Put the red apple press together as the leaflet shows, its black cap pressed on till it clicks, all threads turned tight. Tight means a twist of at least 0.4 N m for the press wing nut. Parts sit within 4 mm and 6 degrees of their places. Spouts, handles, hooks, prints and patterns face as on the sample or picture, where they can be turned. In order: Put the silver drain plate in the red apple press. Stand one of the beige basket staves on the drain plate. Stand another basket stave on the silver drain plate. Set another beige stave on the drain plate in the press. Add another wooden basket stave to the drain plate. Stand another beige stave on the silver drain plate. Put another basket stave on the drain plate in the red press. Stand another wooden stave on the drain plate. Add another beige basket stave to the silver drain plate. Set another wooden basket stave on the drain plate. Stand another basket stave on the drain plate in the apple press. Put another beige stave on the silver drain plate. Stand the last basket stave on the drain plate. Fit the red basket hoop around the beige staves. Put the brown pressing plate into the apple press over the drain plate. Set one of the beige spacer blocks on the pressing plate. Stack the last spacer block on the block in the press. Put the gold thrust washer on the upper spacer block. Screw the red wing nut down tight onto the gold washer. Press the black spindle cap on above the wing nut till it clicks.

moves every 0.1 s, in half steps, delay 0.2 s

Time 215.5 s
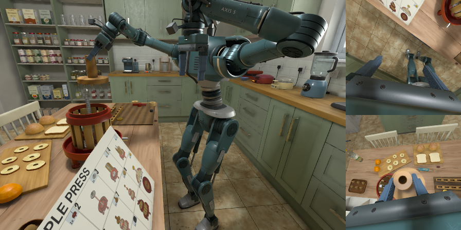C520 R398508452439577479467500595044e444480537 L511522395500600500457499590110e577491367

R516492396500472500500
R510498429498482501500
R506498459499490503500
R503498485
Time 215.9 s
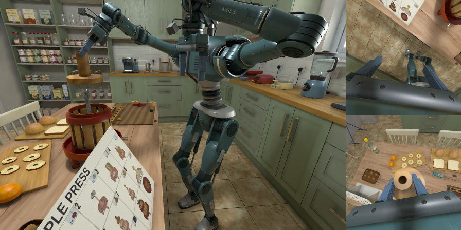C520 R402506430445577467449500586044e448481520 L511522395500600501456499590110e577491367

R501498497500498500500
hold
hold
hold
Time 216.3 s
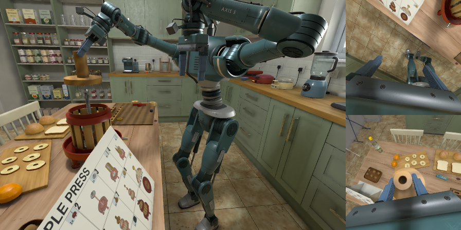C520 R402506428445577466447500585044e449481518 L511522395500600501457499590110e577491367

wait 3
R501496502
hold
hold
R503496501
hold
R501498502
R501510502
R499522503499500498500
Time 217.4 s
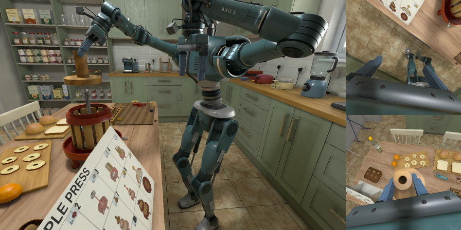C520 R402506428445577466447500585044e449481518 L511522395500600501457499590110e577491367

R501526502
R502522503
R502520503500500500500
R501518502
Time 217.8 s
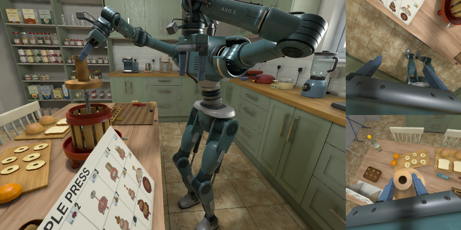C520 R402512428446577466447501585044e447484519 L511522395500600501457499590110e577491367

R500528500
R502540499
R503560501
R503576501
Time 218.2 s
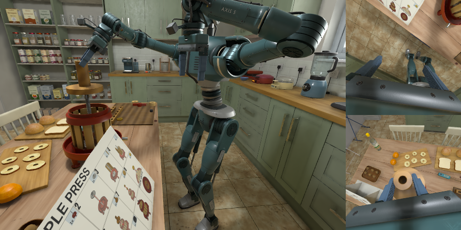C520 R402518428446577466447501585044e446487520 L511522395500600501457499590110e577491367

R503586501499498498500
R504586502
R504584502
R505584501502500499500
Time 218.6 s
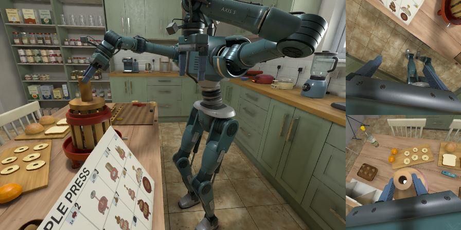C520 R401536428446577465447501585044e444495522 L511522395500600501457499590110e577491367

R505584501
R505584501
R507584500
R507582500
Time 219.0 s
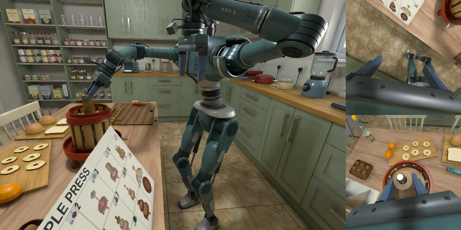C520 R401558428446577466447501585044e443504521 L511522395500600501457499590110e577491367

R507564500
R507546500
R507528500
R507518500
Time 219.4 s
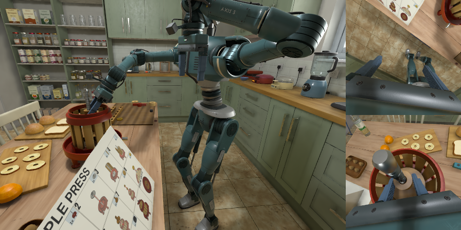C520 R401570428445577466448500585044e444512520 L511522395500600501457499590110e577491367

hold
R507500500
hold
hold
R501496502500500500500
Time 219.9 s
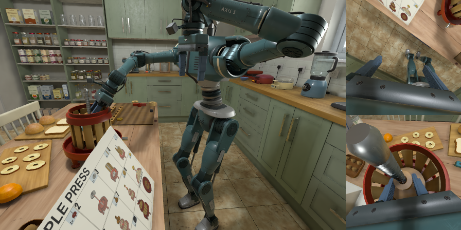C520 R401572428445577466447500585044e444513519 L511522395500600501456499590110e577491367

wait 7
R500500500500500500514
hold
hold
hold
R504496502
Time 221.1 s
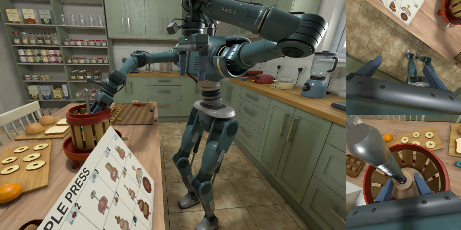C520 R401572428445577466447500585058e444513519 L511522395500600501457499590110e577491367

R518480510499500498500
R531462517
R533446520
R529428518502500499500
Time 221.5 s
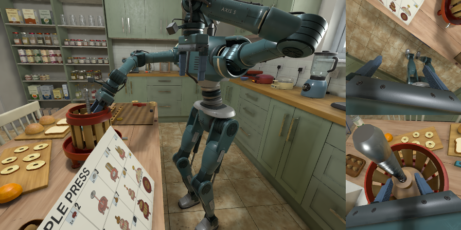C520 R403570430446577466447501585058e443510522 L511522395500600501457499590110e577491367

R515406514
R501392513503498501500
R491390524501494502500
R482414541501490502500
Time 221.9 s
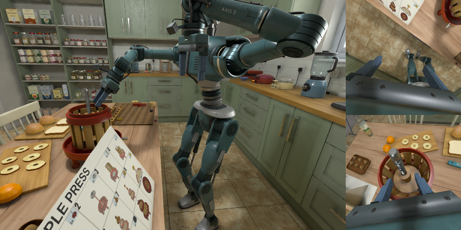C520 R408552433446577466447501585058e442500527 L511522395500600501457499590110e577491367

R474476562500486500500
R472538574500484500500
R475566568500484500500
R481560551500488500500
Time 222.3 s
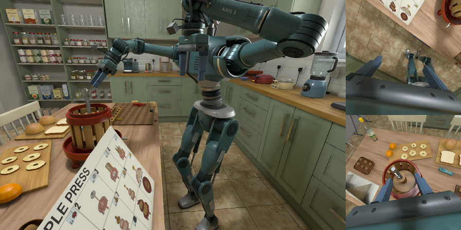C520 R404540444449577462440500580058e440497542 L511522395500600501457499590110e577491367

R489542532500492500500
R494524517
R497510506500498500500
hold
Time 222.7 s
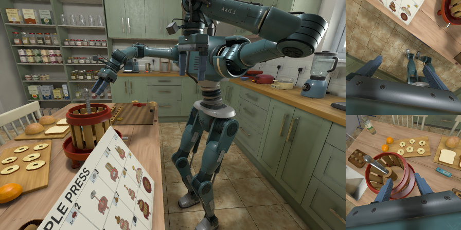C520 R400551453452576457434500575058e440502551 L511522395500600501456499590110e577491367

hold
hold
B499499497
B495495488
B489489475
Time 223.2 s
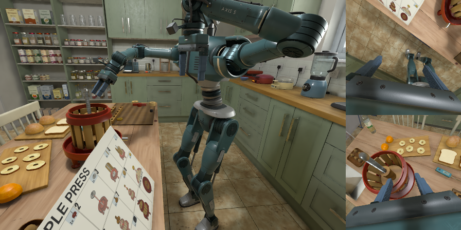C520 R400552454452577457433500575058e440502552 L511522395500600501457499590110e577491367

B483484463
B479480452
B475476442
B471473434
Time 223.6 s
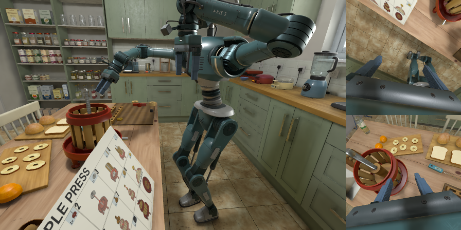C520 R399552474449577462440500580058e449502571 L505522406500600501464499593110e567491374

B468471429
B467469426
B465468423
B466469423
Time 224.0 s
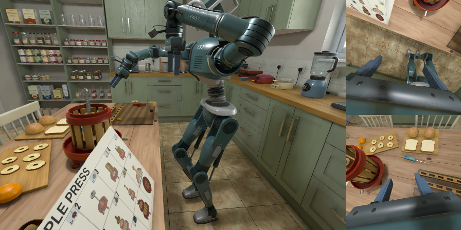C520 R404552521442577473457500590058e474502608 L494522433500600501484499599110e547491390

B466470424
B469472430
B471474436
B476477444
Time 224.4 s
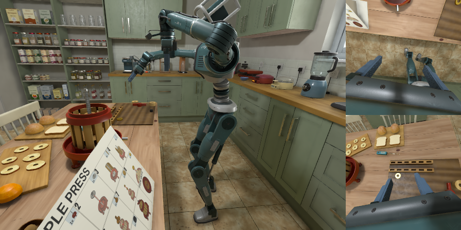C520 R421552572437576486479500598058e508502641 L489522467500600500506500600110e531491412

B480481455
B485486466
B490491477
B496496489
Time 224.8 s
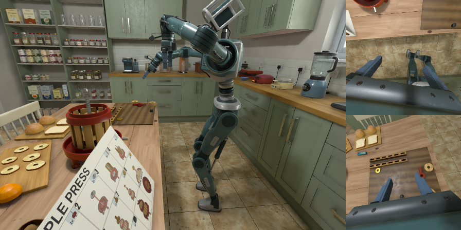C520 R440552605436576496494500600058e534502657 L490522490500600500522500598110e524491427

hold
hold
hold
hold
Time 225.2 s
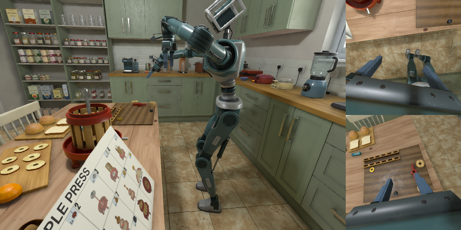C520 R444552610436577498497500600058e537502659 L491522494500600501525499597110e523491429

R503524510500498500516
R507552519500494500500
R511582531500492500500
R513602539498490501500
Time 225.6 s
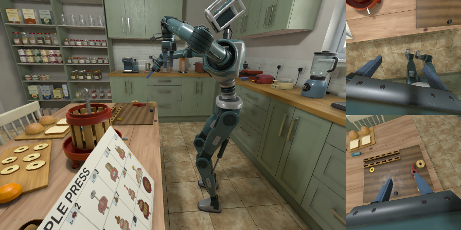C520 R444557612436577497495500600058e538505660 L491522493500600501525499597110e523491429

R514616543498488501500
R516620544500488500500
R516620544500488500500
R516618544500488500500
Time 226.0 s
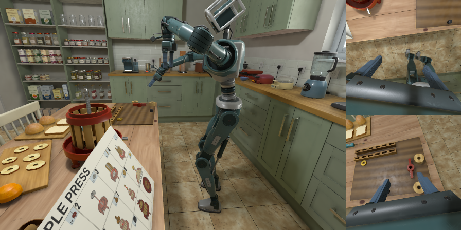C520 R447578620436576492488500599074e543516664 L491522494500600501525499597110e523491429

R514606540500490500500
R511588531500494500500
R506560518500496500500
R502536508
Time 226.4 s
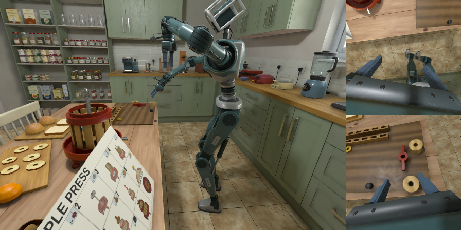C520 R450602629437576488481500598074e545526663 L491522494500600501525499597110e523491429

hold
R502504499
hold
R500500500
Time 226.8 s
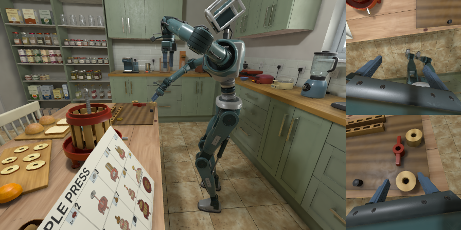C520 R450609630437576487479500598074e545528662 L491522494500600501525499597110e523491429

hold
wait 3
R497500499
hold
hold
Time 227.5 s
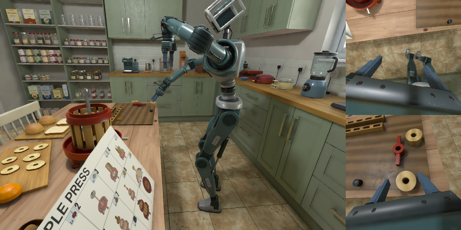C520 R450609630437576487480500598074e545528662 L491522494500600501525499597110e523491429

hold
R495518503
R491536508
R493544504
R498538501
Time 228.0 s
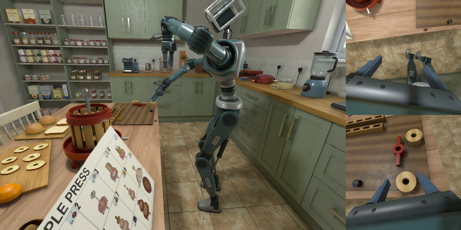C520 R449611631437577487480500598074e543529660 L491522494500600501525499597110e523491429

R502528499
R500514500
hold
hold
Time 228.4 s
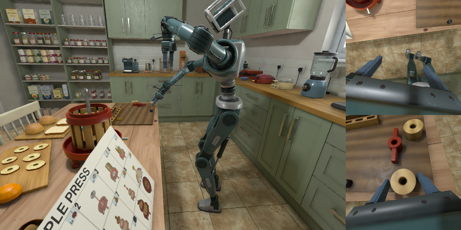C520 R449618631437576487479500598074e542533657 L491522494500600501525499597110e523491429

R500500500500500500460
R500500500500500500460
R498500501500500500460
R500500500500500500460
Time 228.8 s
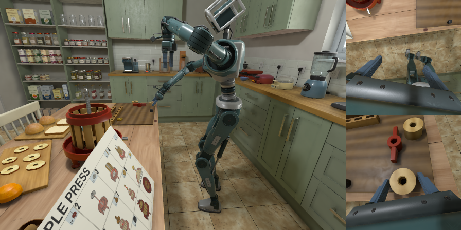C520 R449619631437576487480500598065e542533657 L491522494500600501525499597110e523491429

R500500500500500500490
R500500500500500500490
R500500500500500500490
hold
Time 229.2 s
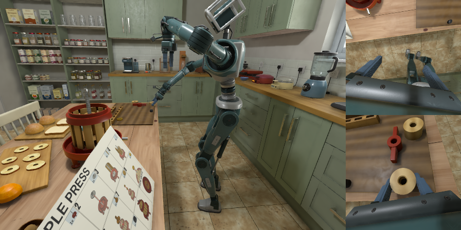C520 R449619631437576487479500598058e542533657 L491522494500600501525499597110e523491429

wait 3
R500474500
R499444498
R491412489500504500500
R483394475500506500500
R472386461500510500500e483446503
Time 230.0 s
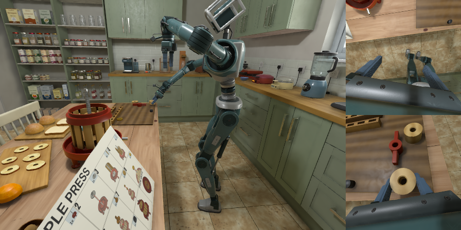C520 R449611631437577487480500598058e543528661 L491522494500600501525499597110e523491429

R465386451500512500500
R462388446500514500500
R462390446500516500500
R460388444500516500500
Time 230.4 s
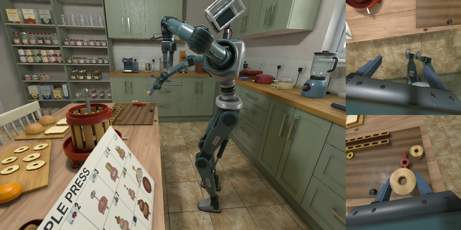C520 R442587622436576492488500599058e538517660 L491522494500600501525499597110e523491429

R460388444501514502500
R462390446501514502500
R462388446500514500500
R462386446500516500500
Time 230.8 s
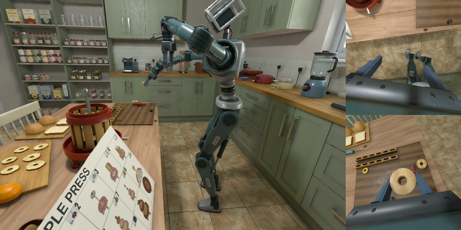C520 R434563610435576499499500600058e530507651 L491522494500600501525499597110e523491429

R462390446501516502500
R467402452501514502500
R472418461501510502500
R480444474501506502500
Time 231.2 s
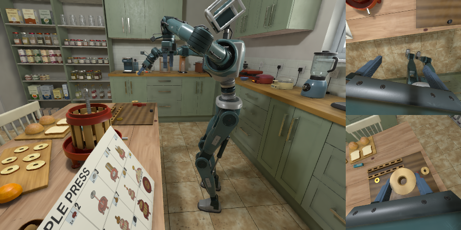C520 R426536597436576507511500599058e522496637 L491522493500600501525499597110e523491429

R489468485500504500500
R494486494
hold
hold
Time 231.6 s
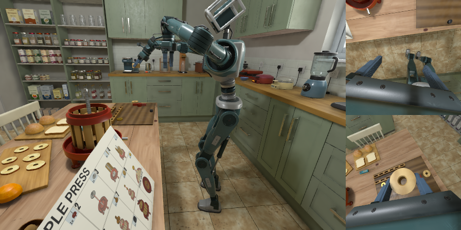C520 R423528593436576509515500599058e520492630 L491522494500600501525499597110e523491429

hold
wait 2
R501502502
hold
hold
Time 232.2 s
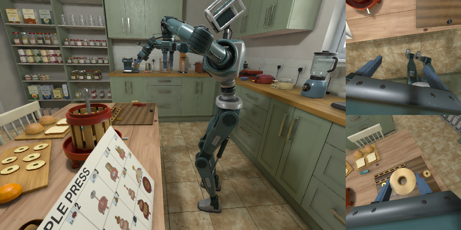C520 R423528593436576509515500599058e520492630 L491522494500600501525499597110e523491429

hold
B501502503
B504505511
B509510524
B513516536
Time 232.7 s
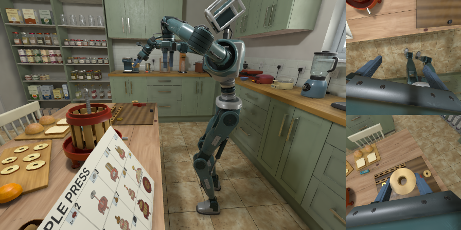C520 R422528590436576508513500599058e518492628 L491522492500600500524500597110e524491428

B517521548
B520525557
B522529565
B524532571
